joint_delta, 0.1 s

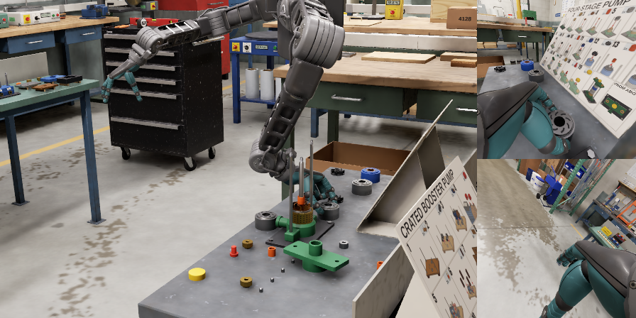R joints 67 44 -79 99 -138 67 -119, 612 -174 208, 0 0 -100, 100 0 0, 96, tips 15 -12 123, 21 106 124, 4 106 125, -13 107 122. L joints -6 87 -63 116 86 -70 -96, 0 444 28, -45 40 -80, 68 74 -1, 34, tips 16 -13 124, 15 -80 125, 7 -43 71, -10 -40 63. Torso joints 387. Base. Camera 277 2028 663, -3 -95 -30, -100 4 -2

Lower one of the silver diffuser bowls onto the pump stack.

L500509501509504501501485t500485498i501515498m500500498r500500498 B500500500
